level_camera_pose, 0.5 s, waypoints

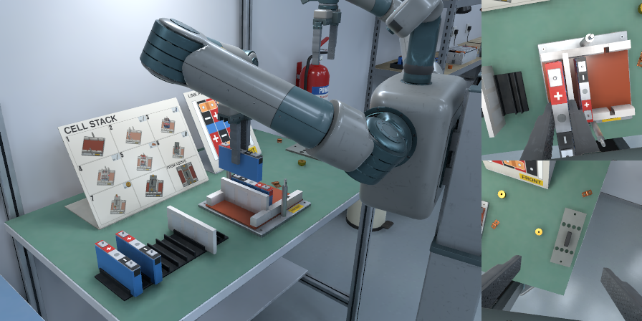R 295 283 1562, 0 100 -1, 54 1 84, 128. L 1 476 1114, -1 100 -1, 67 1 74, 22. Base. Camera 1510, 0 40 92, 100 -1 0
R574571640500600499554501584128 L500619529499600499567501574022 B500500500

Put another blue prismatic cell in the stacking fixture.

R578571649500600500554500584128 L515636546500600500567500575000
